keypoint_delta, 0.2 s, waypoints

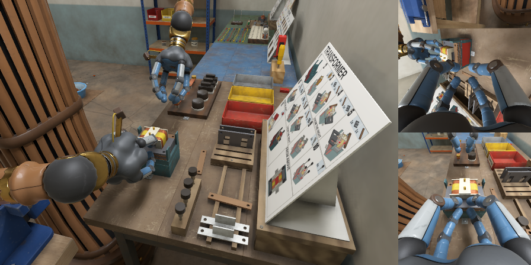R -159 430 526, 21 47 86, 60 62 -50, 22, tips 0 -21 178, 20 -1 179, 0 20 179, -21 0 178. L -109 373 745, -16 72 -67, -57 49 66, 35, tips 0 27 179, 28 0 179, 0 -28 179, -27 0 179. Base. Camera 542, 0 58 82, 100 0 0

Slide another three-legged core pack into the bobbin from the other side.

R500500500497498503503503499t500500500i500500500m500500499r500500500 L499499499498502504504497498t500500499i500500500m500500500r500500500 B500500500
